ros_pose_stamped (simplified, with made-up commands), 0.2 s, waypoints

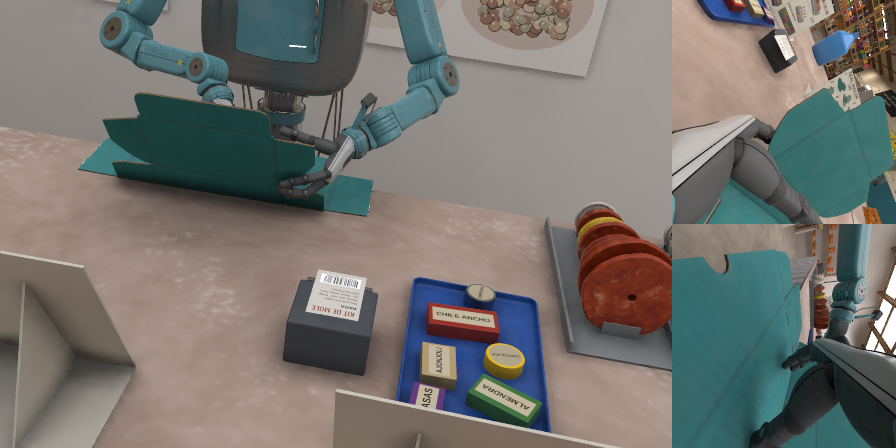R 483 -16 16, 67 -7 -73, 16 99 5, 96, tips 15 -11 123, 21 97 126, 4 106 126. L 597 117 113, 30 -95 8, -80 -20 57, 96, tips 15 12 123, 21 -104 125, 4 -106 126. Base. Camera 1910 324 747, -87 -6 -50, -14 98 12
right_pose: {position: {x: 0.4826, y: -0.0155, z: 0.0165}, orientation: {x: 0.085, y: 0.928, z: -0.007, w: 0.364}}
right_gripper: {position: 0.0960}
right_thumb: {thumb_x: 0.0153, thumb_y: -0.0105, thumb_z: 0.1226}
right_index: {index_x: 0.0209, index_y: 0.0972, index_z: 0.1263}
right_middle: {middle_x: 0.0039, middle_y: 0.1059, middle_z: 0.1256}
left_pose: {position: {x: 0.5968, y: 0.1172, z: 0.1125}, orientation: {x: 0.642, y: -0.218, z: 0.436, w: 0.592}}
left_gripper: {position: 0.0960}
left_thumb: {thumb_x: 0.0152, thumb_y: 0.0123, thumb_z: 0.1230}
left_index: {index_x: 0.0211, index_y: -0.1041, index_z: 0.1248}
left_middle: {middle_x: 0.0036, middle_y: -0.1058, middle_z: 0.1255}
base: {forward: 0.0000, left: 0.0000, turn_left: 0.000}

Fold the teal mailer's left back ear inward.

right_pose: {position: {x: 0.4834, y: -0.0186, z: 0.0088}, orientation: {x: 0.087, y: 0.931, z: -0.014, w: 0.354}}
right_gripper: {position: 0.0820}
right_thumb: {thumb_x: 0.0202, thumb_y: -0.0080, thumb_z: 0.1232}
right_index: {index_x: 0.0232, index_y: 0.0915, index_z: 0.1271}
right_middle: {middle_x: 0.0045, middle_y: 0.1056, middle_z: 0.1256}
left_pose: {position: {x: 0.6177, y: 0.1242, z: 0.1016}, orientation: {x: 0.654, y: -0.147, z: 0.415, w: 0.615}}
left_thumb: {thumb_x: 0.0152, thumb_y: 0.0120, thumb_z: 0.1231}
left_index: {index_x: 0.0211, index_y: -0.1055, index_z: 0.1243}
left_middle: {middle_x: 0.0037, middle_y: -0.1060, middle_z: 0.1255}
base: {forward: 0.0000, left: 0.0001, turn_left: 0.000}
